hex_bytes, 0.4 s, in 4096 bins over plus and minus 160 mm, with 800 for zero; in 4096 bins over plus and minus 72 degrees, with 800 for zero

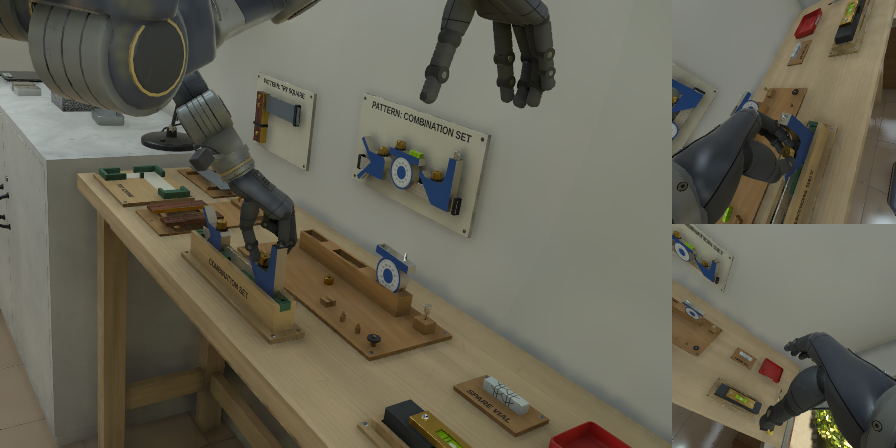R 151 92 680, 0 100 0, 83 0 56, 96, tips 15 -12 123, 21 106 124, 4 106 125, -13 107 122, -28 104 102. L -64 434 997, 0 100 0, -99 0 12, 9, tips 15 -35 124, 24 -60 125, 6 -59 124, -10 -43 56, -22 -42 51. Base. Camera 534, 4 34 94, 99 -12 0

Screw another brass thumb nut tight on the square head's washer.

8008008008008008000008008008008008008008008008008008008008008008007FE7F4808800804610E087F688F82780D7AE81D8017BD816800800800800800800800800800
